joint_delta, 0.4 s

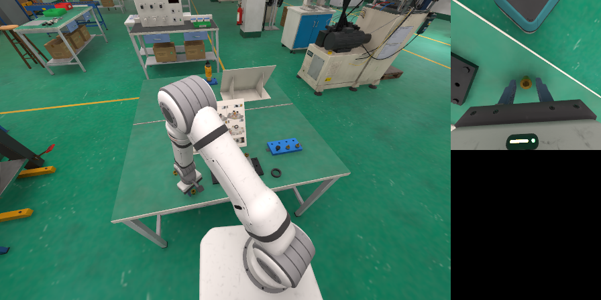R joints -40 44 122 -1 14 -4, 393 277 830, 0 0 -100, -70 72 0, 42. Torso joints 574. Base. Camera 1 144 1601, 64 -5 -76, -8 -100 0

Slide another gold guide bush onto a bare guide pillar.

R500500500500501500462 B500500500
